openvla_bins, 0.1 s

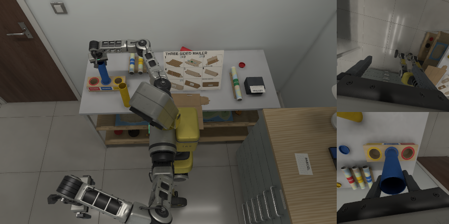R -451 -320 1613, -9 30 95, -96 21 -16, 53. L -297 331 911, 0 49 87, -3 -87 49, 110. Base. Camera 1508, 0 -49 -87

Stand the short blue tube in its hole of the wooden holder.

126 130 134 126 130 127 117 128 128 128 128 128 128 255 128 128 128
